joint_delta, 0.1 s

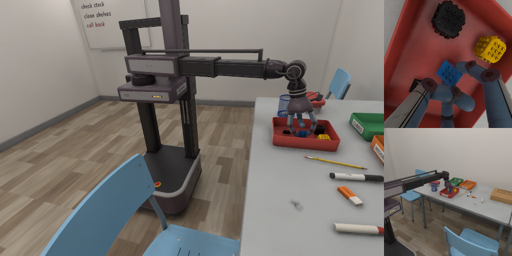R joints -76 163 193 -2 -75 77, 266 832 31, 10 24 -97, 99 -1 10, 33, tips 0 29 102, 20 12 148, -20 9 148. Torso joints 539. Camera 1057 650 455, -83 -31 -47, -31 95 -8

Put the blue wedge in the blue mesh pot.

R500500500500501500485t500500500i482498493m518498493 T526
